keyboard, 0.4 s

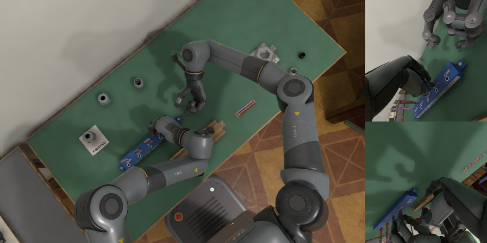R -6 986 214, -51 25 -82, 65 74 -17, 16, tips 17 24 108, 26 69 110, 6 44 75, -13 40 66. L -88 998 142, -41 90 -16, 63 15 -76, 5, tips 16 -37 123, 25 -58 124, 6 -59 124, -13 -55 121. Camera 1057, -1 98 18, 100 1 0

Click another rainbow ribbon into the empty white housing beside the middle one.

R> x1 L> z12 index -1 1 0 ring 0 -2 0
